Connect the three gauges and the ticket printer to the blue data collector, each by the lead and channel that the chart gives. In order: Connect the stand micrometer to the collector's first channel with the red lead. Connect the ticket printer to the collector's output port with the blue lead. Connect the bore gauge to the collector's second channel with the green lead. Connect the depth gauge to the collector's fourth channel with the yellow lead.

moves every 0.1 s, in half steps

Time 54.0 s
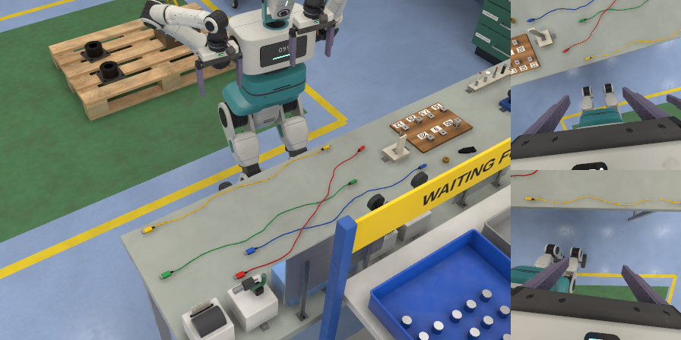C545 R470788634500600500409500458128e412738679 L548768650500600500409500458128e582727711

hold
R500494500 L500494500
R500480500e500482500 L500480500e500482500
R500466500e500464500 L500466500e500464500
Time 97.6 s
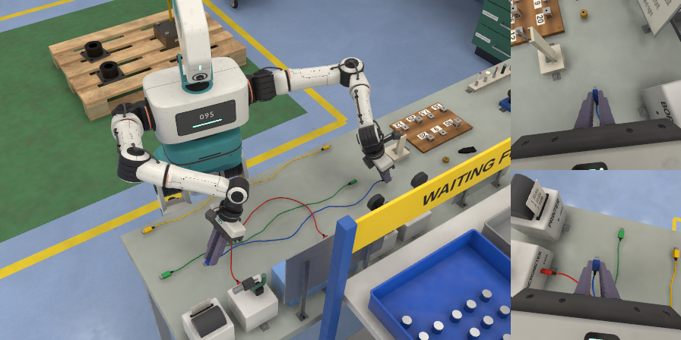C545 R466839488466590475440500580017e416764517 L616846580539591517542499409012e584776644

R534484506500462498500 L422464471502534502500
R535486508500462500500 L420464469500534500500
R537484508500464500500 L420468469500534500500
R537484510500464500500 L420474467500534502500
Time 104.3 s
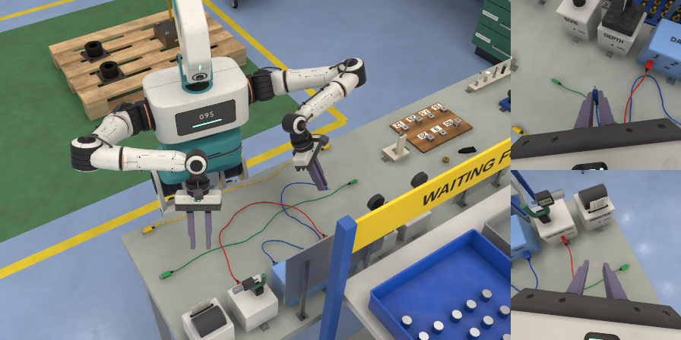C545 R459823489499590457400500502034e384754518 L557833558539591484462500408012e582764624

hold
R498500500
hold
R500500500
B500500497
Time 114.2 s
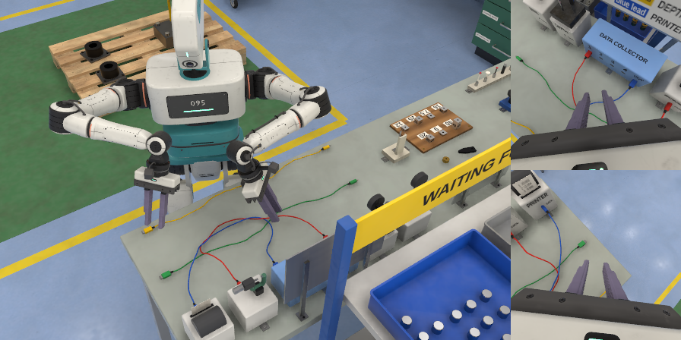C545 R425823510488591460404500528034e361754556 L520823521541591490478499402030e548756578

L498500498 B491499528
R498500500 B496500513
R496502498 L496502496 B500500509
B501500518
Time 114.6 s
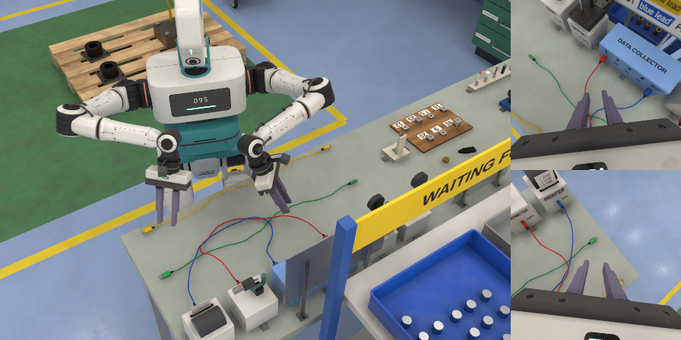C545 R432823512490591459403500523034e366754554 L526823528541591493484499401030e550756586

L502500500 B500500534
R504500502 B499500548
L504500504 B499500559
R502500500 B499500566
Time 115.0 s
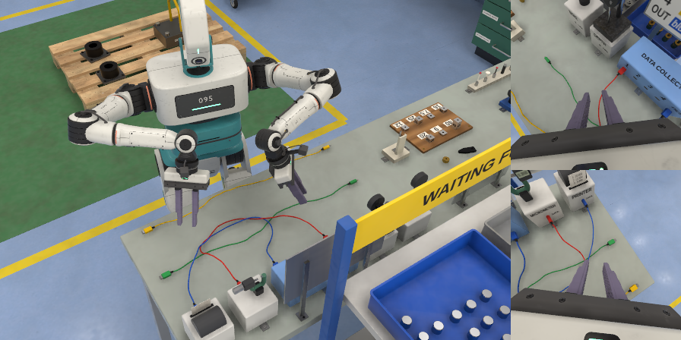C545 R451823511496591458400500509034e379754543 L542823540542591499498500400030e558756601

B499500568
B499500566
B499500561
B499500552
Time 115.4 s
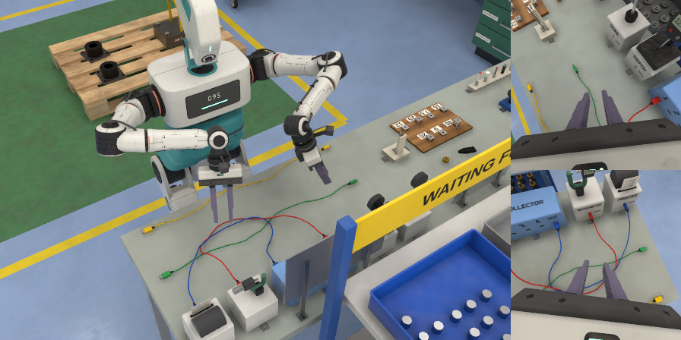C545 R479823515505591458401500488034e401754532 L561823562541591507518499402030e564756625

B499500540
L498500498 B500500525
R498500498 B500500510
R496500498 L498500496
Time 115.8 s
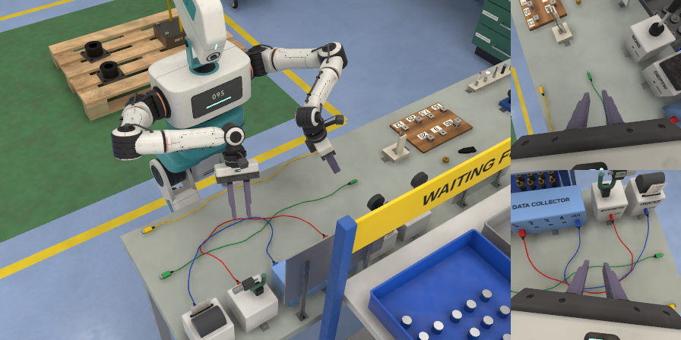C545 R490823519508591459402500480034e411754529 L568823572541591511527499404030e566756636

hold
hold
hold
R485504491500510500500 L519516511500494500500
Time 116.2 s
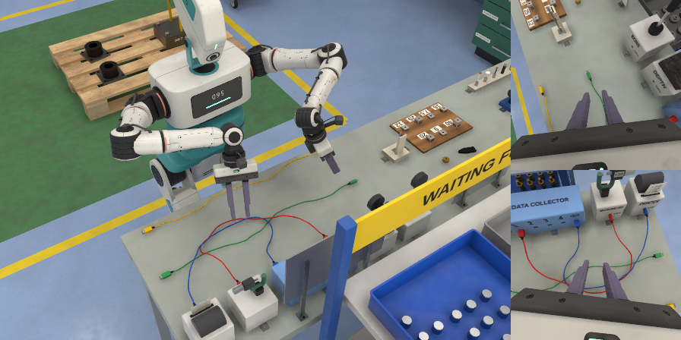C545 R489823518508591459402500480034e410754529 L567823572541591511526500404030e565756635

R467510480500520500500 L537534522500486500500
R454514473500526500500 L552546529500480500500
R448516467500532500500 L558552530500478500500
R444518465500534500500 L558554532500478500500
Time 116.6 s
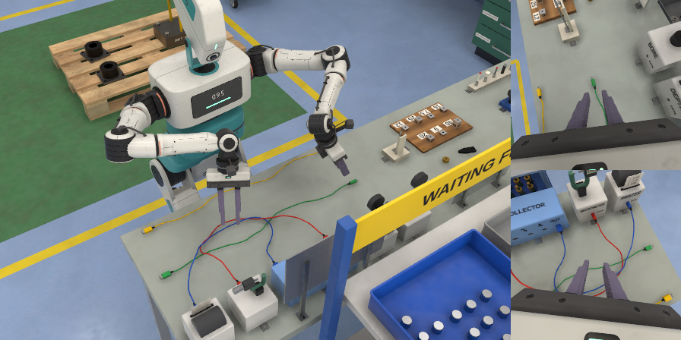C545 R479826513500591458400500500034e406756528 L578832577539591516539500408030e569761639

R444518465500534500500 L554552533500478500500
R442518466500534500500 L542544523500484500500e508516507
R442518466500536502500 L525534514500492500500e504510504
R442518468500534502500 L510518505500496500500
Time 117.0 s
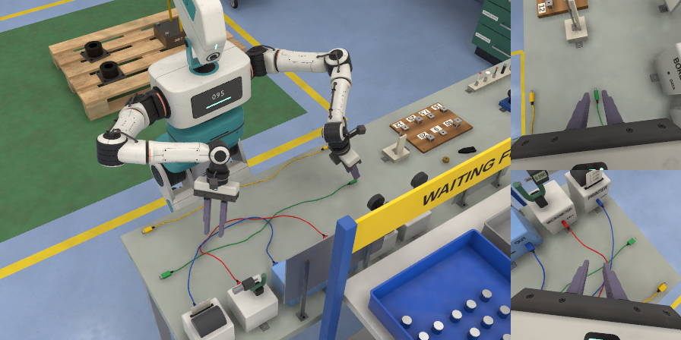C545 R467830505489591460403500526034e400759527 L587842583536591521550500414030e572766642

R444518467500534500500e476506499
R444516467498534500500
R444518467498534500500
R444520467500534500500
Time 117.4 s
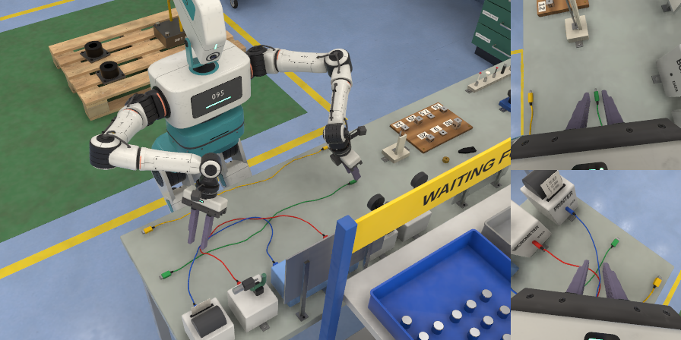C545 R454834498479591464414500551034e394761527 L587843583536591522551500414030e572766642

R444518467500534500500
R444518469500534502500
R444518469500534502500
R446518469500534500500
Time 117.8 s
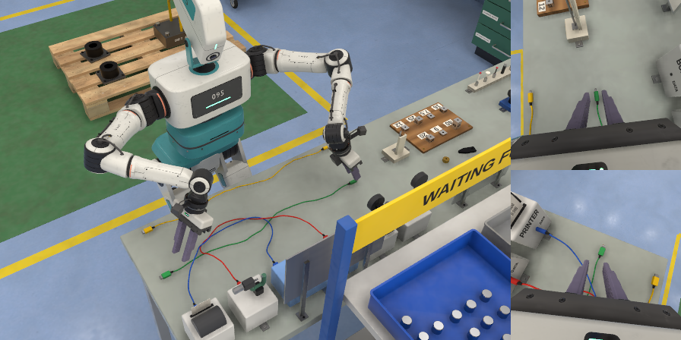C545 R441838491470591471430499572034e389765527 L587843583536591521551500414030e572766642

R446518469498534500500
R458520477498526500500
R473520484500518500500
R485512491
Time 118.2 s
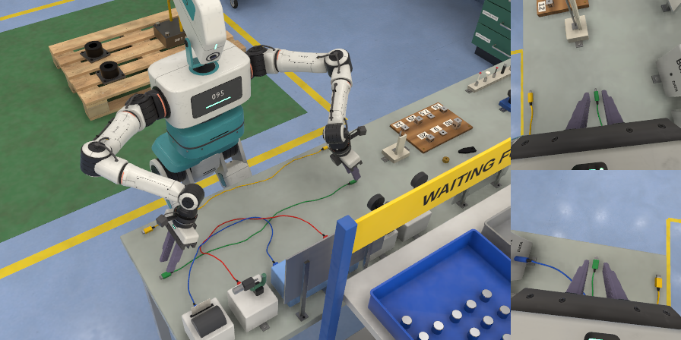C545 R432842486465591478447500585034e387768527 L587843583536591521551500414030e572766642

R496504498
hold
hold
hold
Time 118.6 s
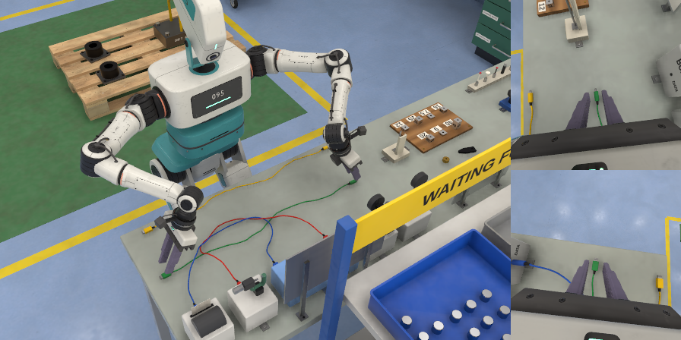C545 R431843485464591478447500585034e386768527 L587843583536591522551500414030e572766642

R500526500500496500500 L500526500
R498550500500494500500e502510498 L500550502
R498548500500496500500 L500548500
R502530500 L500532500
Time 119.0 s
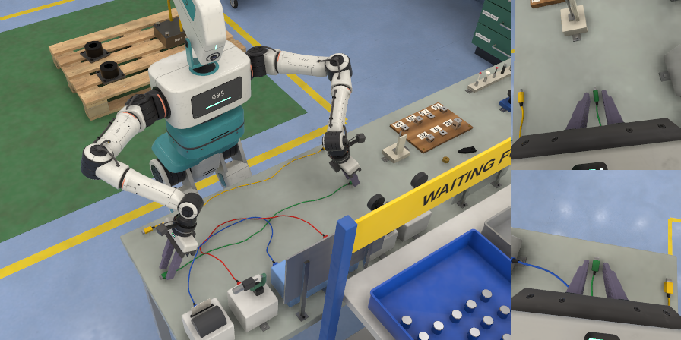C545 R431851485465591477445500583034e387770527 L587851583536591522551500414030e572770641

R502516502 L500516500
R500506500 L500506500
hold
R500500500500500500466 L500500500500500500470
hold
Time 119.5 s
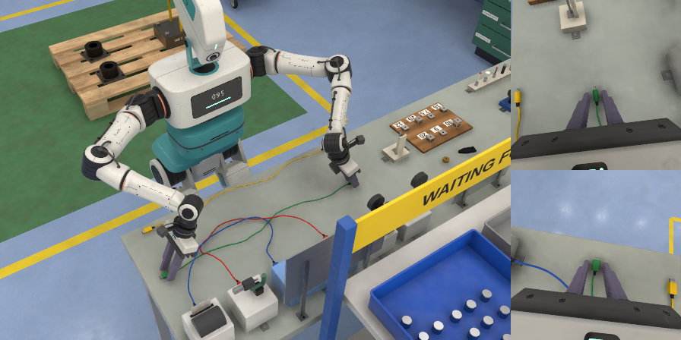C545 R431853485465591477444500583034e387771526 L587853583536591522551500414030e573771640

hold
hold
hold
hold
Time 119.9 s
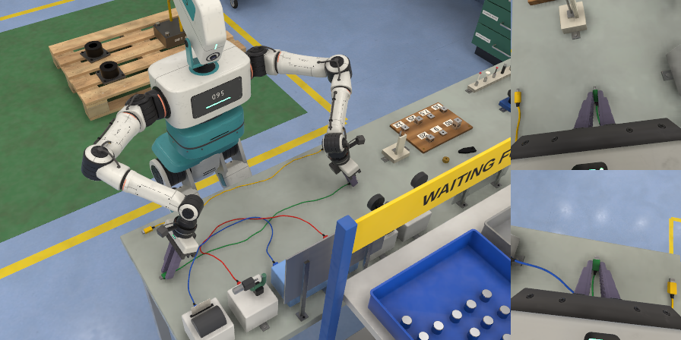C545 R431853485465591477444500583017e387771526 L587853583536591522551500414011e573771640

hold
hold
R514470495500492500500 L504476496500508500500
R531442488500484500500 L508456494500518500500
R553434483500474500500 L511456491500526500500
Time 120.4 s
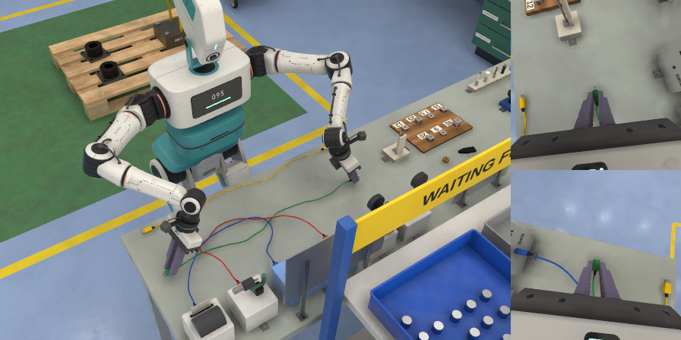C545 R436845484467591474437500578017e388768526 L588847582538591518543500410011e573769642

R569440478500468500500 L515470487500532500500
R579450485500464500500 L517476483500536500500
R582460497500464500500 L517476485500536500500e503482520
R585470511498464500500 L517474485500536498500
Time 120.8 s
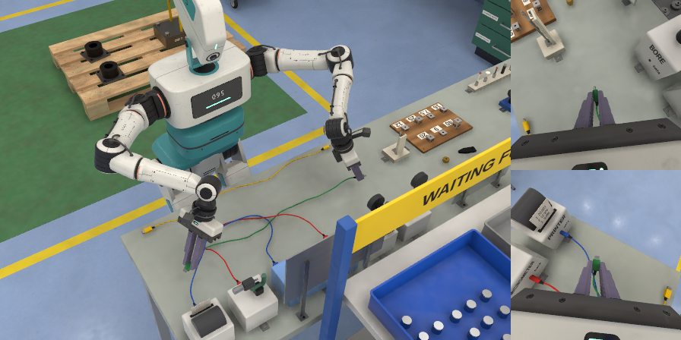C545 R451835481474591467421499561017e398763526 L592842579541591509520500402011e574766646

R588480523498464500500 L515476485500536500500
R590488532500462500500 L515476485500536500500
R591492538502462498500 L515476483500536500500
R591494540500464498500e547486507 L513476483500536500500
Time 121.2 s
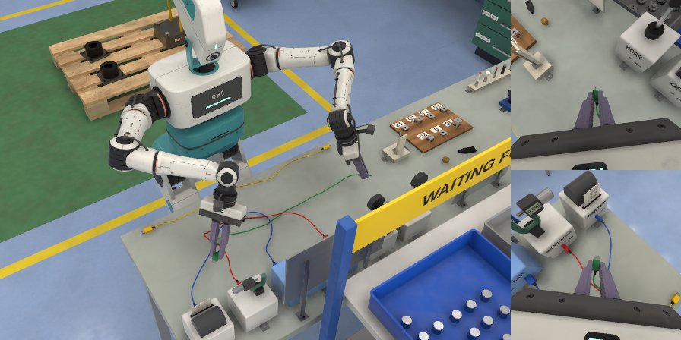C545 R471832488485591461407500536017e408761526 L595836576542591497492500400011e575764652

R591498542500464500500 L513478483500536500500
R593498542500464500500 L517486485500536500500
R593502542500464498500 L517492483500536500500
R591504540500464498500 L517496483498536500500
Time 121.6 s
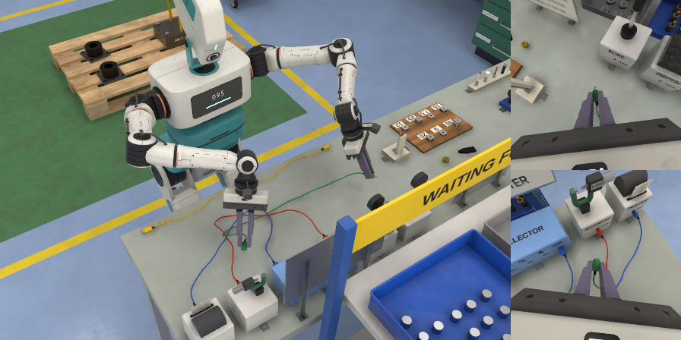C545 R494831498498591458400500505017e420760528 L599833571539591484461500408011e576765656

R591508542500464500500 L515500483498536500500e505504518
R593510544500464500500 L517508481500536500500e503504512
R593512542500464498500 L519512481500536500500
R591516542500464498500 L519516481500534500500
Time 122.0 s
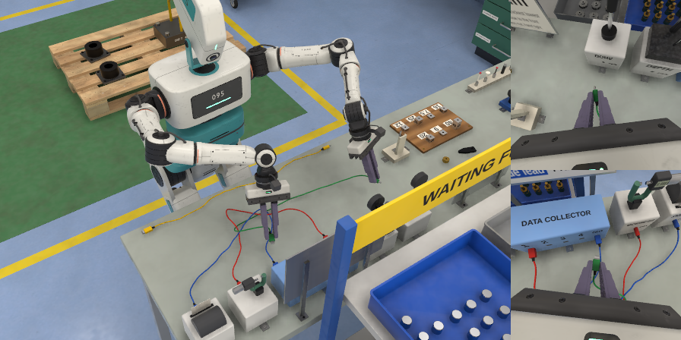C545 R512834506507591458402499481017e433762531 L602834568533591475440500420011e577766659

R591516544500462498500 L519514481500536498500
R591516544500462498500 L517516481500536498500
R589518539500466500500 L519518479500534500500
R579528515500474500500 L526530468500528500500
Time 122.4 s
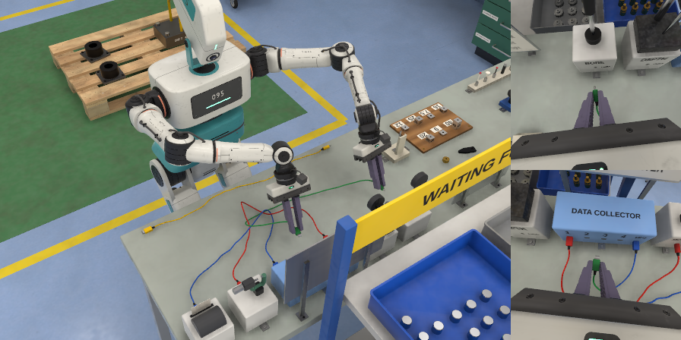C545 R535838516519591463412499452017e446767537 L607838562525591466419500441011e578770660

R567538490500482498500 L531540456498520500500
R548532471500490498500 L529532454
R528516466 L524514462500502498500
R513504477 L511502479e492498472
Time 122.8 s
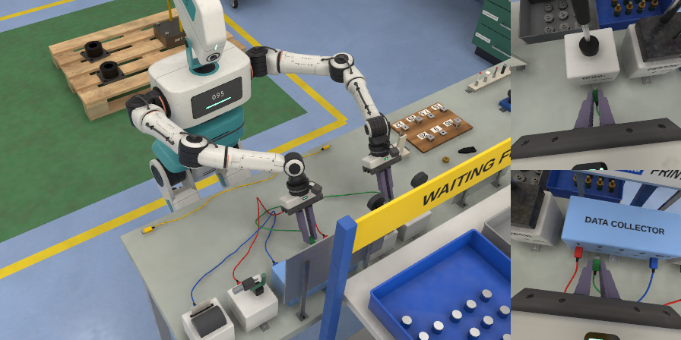C545 R544844511522591464415500447017e455774541 L613844554522591465416500446011e577776650

L502500494
hold
hold
hold
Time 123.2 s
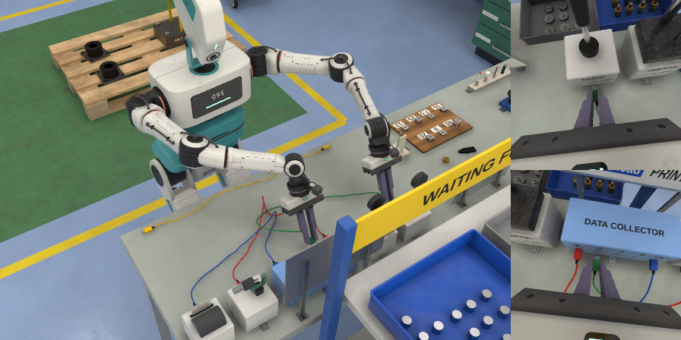C545 R545844510522591464415500447017e455774542 L613844553523591464416500446011e576775649

hold
hold
hold
hold
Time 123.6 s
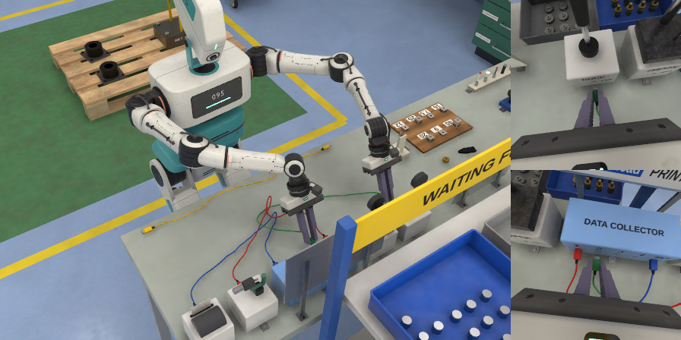C545 R544844510522591464415500447017e455774542 L613844553523591464416500446011e576775649

hold
hold
hold
hold
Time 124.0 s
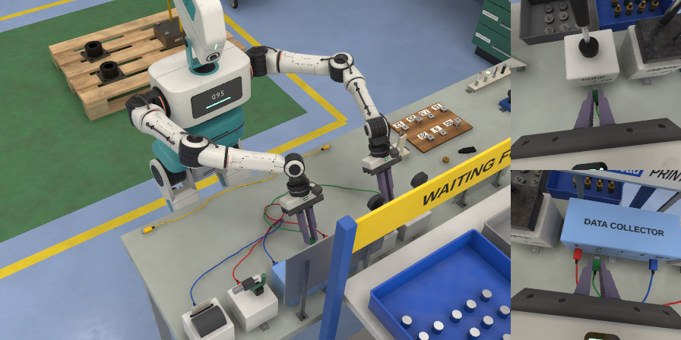C545 R544844510522591464415500447017e455774542 L613844553523591464416500446011e576775649

hold
hold
hold
R502500494 L504498494
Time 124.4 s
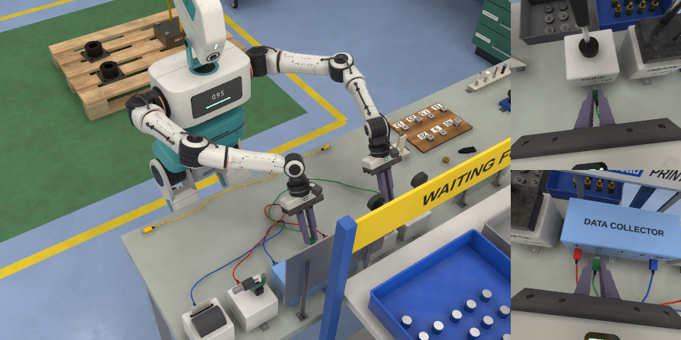C545 R544844510522591464415500447017e455774542 L613844553523591464416500446011e576775649

R505498490 L505498490
R507500490 L505498488
R507500490 L505500490
R507500490 L507500490
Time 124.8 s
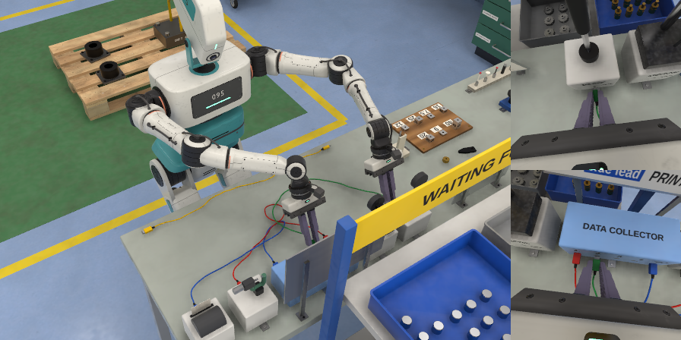C545 R546844508522591464415500447017e457775543 L614844551523591465416500446011e575775646

R509500487 L509500485
R513500481498500498500 L513498481496500498500
R514500475496500496500 L516498475494500496500
R518498471494500494500 L520498471492500495500
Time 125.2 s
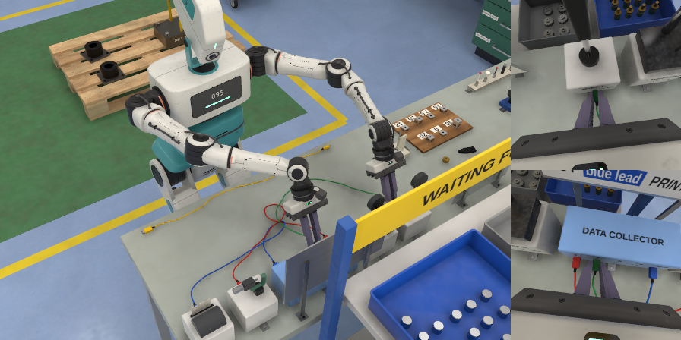C545 R547844506522591464415499447017e459777545 L615844549522591464416500446011e574777642

R518498471492500495500 L520498471492500495500
L520498473492500495500
R516498473 L517498477
R507498488498500494500 L507498492496500496500
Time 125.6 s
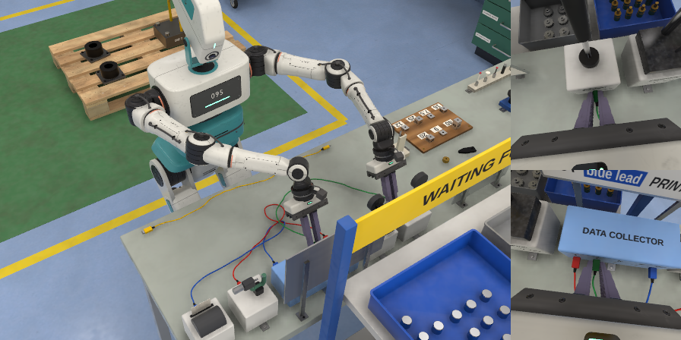C545 R547844506522591464415499447017e460777546 L615844548523590464415500447011e574777641

R498500502500500498500 L498498504500500500500
R496500504500500498500 L497500508
hold
hold
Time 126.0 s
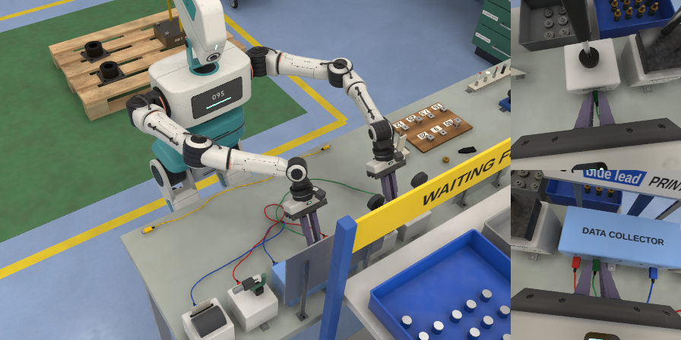C545 R547844506523590464415500447017e457776543 L615844548523590464415500447011e575777644

R498500502502500502517 L496500504502500502519
hold
hold
L498498504
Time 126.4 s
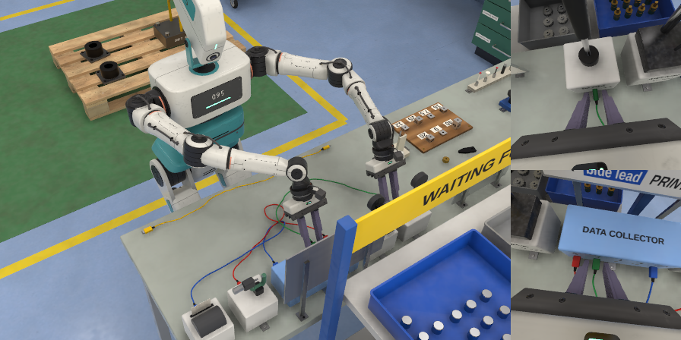C545 R547844506523591465416500447034e458776544 L615844549522591464415500447030e575777644

R498496502 L500494504
R489476511500502500500 L493476512500498500500e503478520
R473456518500506500500 L484458525500494500500
R441460520500516500500 L473460544500482500500
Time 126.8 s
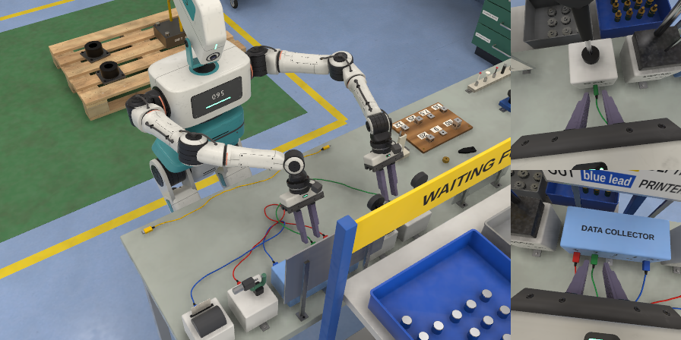C545 R544839509522591464414500448034e455772542 L613839552523591465417500445030e576773648

R413478517500528500500 L467478556500470500500
R399488512500534500500 L466488558500466500500
R395492513500534502500 L466490558500466502500
R393494513502536502500 L466492558500464502500e502482536
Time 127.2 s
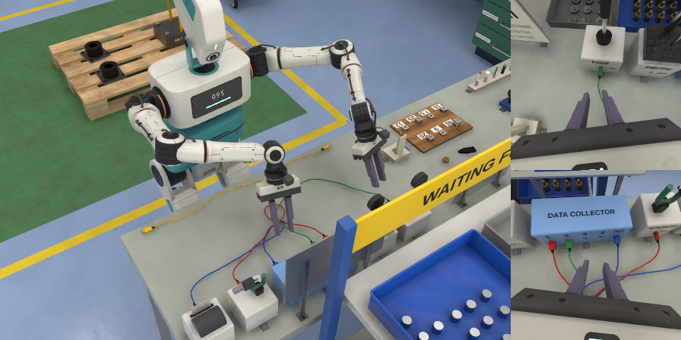C545 R520835513512590459404500472034e440764534 L605835566532590472435499424030e578768659

R393494513502536502500e439470482 L466494560502464500500e500480530
R393494513502536502500 L466492560502466500500e500484526
R391494513502538502500 L466492558500466502500e499488524
R393494513500538502500 L466494558500464502500
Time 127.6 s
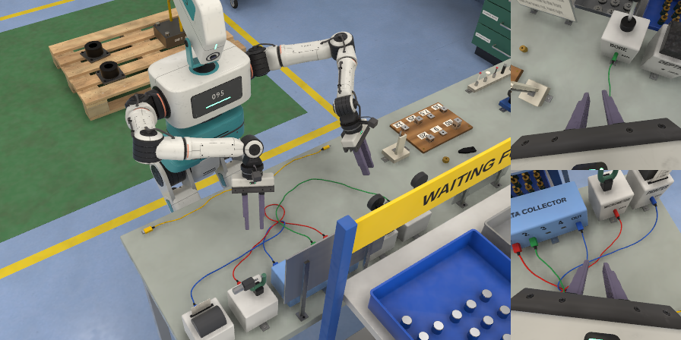C545 R499833515502591458400501496034e425758530 L598833578538590480454500411030e578764666

R393496515500536502500 L464498560502464502500
R393500515502536502500 L464500560502464502500
R393504515502536502500 L464502558500464500500
R393508515502536502500 L464506558500464500500
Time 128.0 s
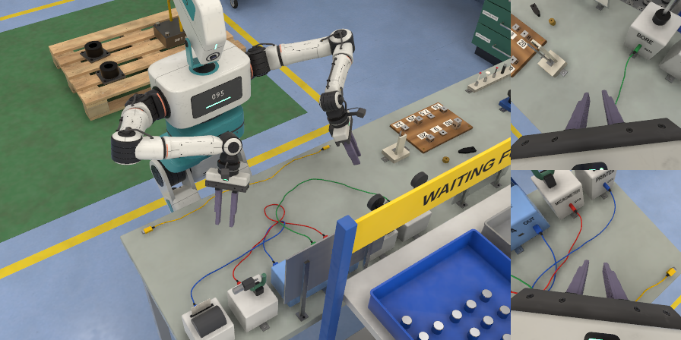C545 R473833519490591459404501526034e410757528 L589833593542590492484499401030e578764671

R395508515500536502500 L464508558502466502500e499494510
R395512515500538502500 L464512558502466502500e499494508
R393514517502538502500 L464514558500464500500e499498508
R395514517502536502500 L464514558500464500500
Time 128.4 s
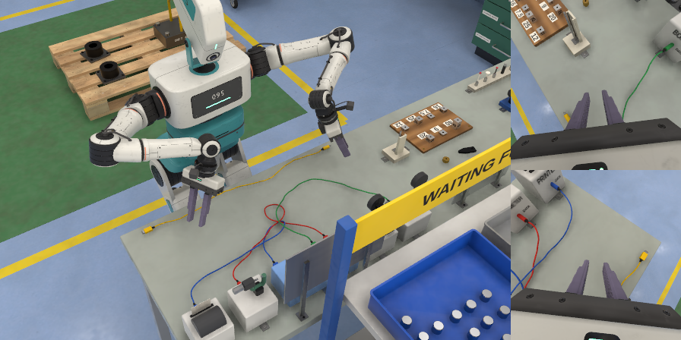C545 R449836523479591464415501552034e395759528 L581836606543590504511499401030e578763673

R397514516500534502500 L462514558502464502500
R395516517500536502500 L462516558502464502500
R395516517500536502500e419522521 L462516558500464502500
R397514516500536502500e418526527 L462514558500464500500
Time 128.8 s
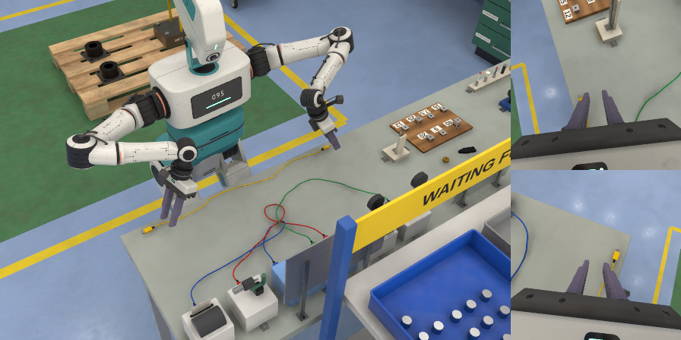C545 R429839526471591470429501571034e376764531 L574839618540591514534500406030e578765676

R403514518500534502500e418534531 L463516556502466500500
R423518513502526502500 L471518544502474500500
R446518509502518502500 L480518531500482502500
R472510506500510502500 L489512517500490502500
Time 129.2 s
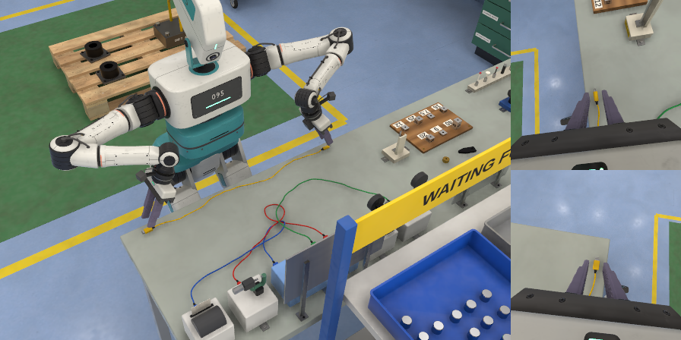C545 R411843530465591478446500584034e361772538 L567843628536591522553500415030e578767678

L496504504
hold
hold
hold
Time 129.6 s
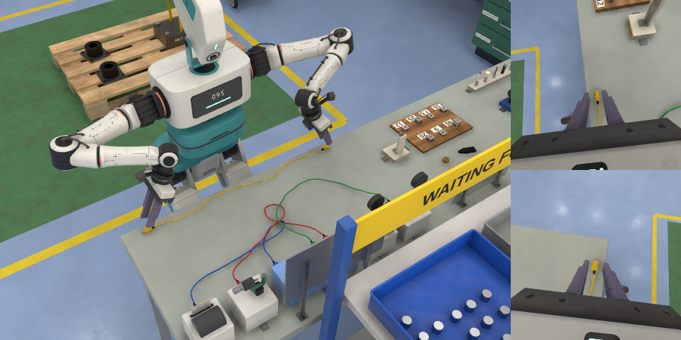C545 R411843530464591478446500584034e360772538 L567843629535591523554500416030e578767678

R500526500 L500526498
R500550498 L502550498
R502548498 L502548500
R502534500 L500534500
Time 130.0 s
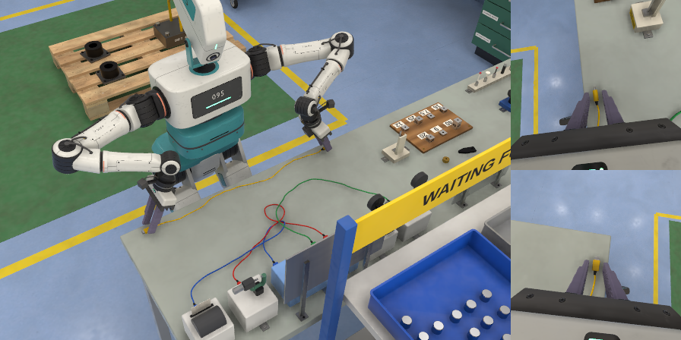C545 R411851530464591478446499584034e362774537 L567852628535591523554500416030e579770676

R500516502 L498516500e500498494
R500504500 L500504500
hold
R500500500500500500466 L500500500500500500470
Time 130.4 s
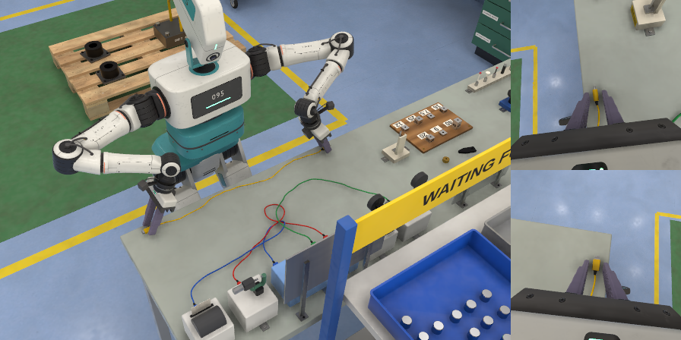C545 R411853530464591478446500584034e362775537 L567853628535591523554500416030e579770675

L500500500
hold
hold
hold
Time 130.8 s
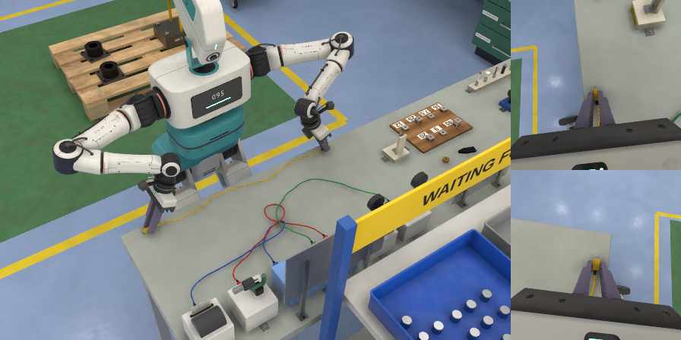C545 R411853530464591478446500584020e362775537 L567853628536591523554500416012e579770675

hold
hold
hold
R520476495500492500500 L503476486500508500500
R541454489500482500500 L506454468500518500500
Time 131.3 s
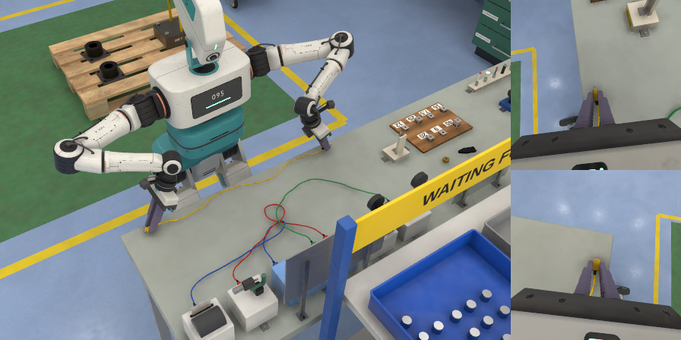C545 R414849529465591476443500582017e363774536 L567849626537591521550500413011e579769675

R563456484500474500500e551458479 L509456449500526500500
R577466481500468500500 L510468437500534500500
R585470479500464500500 L510472431500538500500
R587472481500462498500 L510472431498538500500
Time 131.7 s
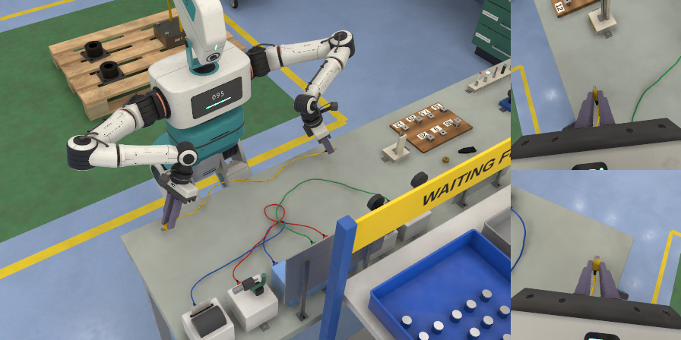C545 R431841525472591468424499565017e376765531 L569842612541591511526501403011e578765669

R587472481500462498500 L510472431498536500500
R587472481500462498500 L510472433500536500500e495480476
R587474481500464500500 L510472431500538500500e493480476
R587476481500464500500 L510474431498538498500e495488482
